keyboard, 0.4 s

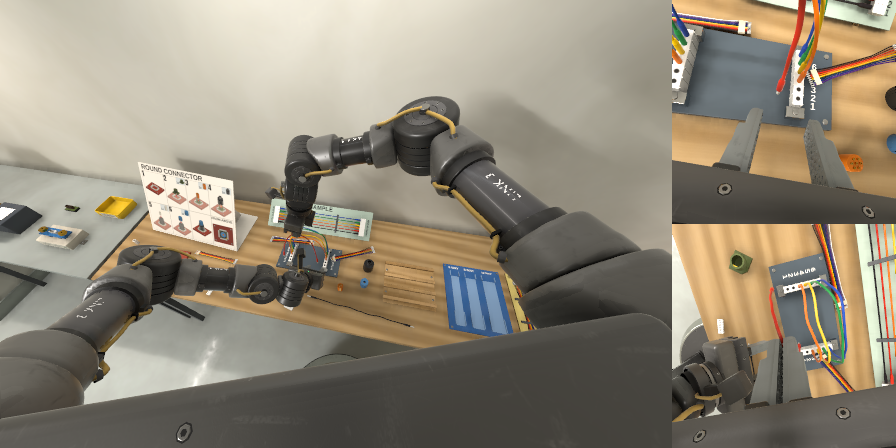R -124 577 394, -21 98 4, 19 0 98, 2. L -75 748 346, 21 76 61, 96 -4 -28, 40. Base. Camera 830, 0 80 59, 100 0 0

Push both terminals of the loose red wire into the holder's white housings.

R> x2 L> f1 w2
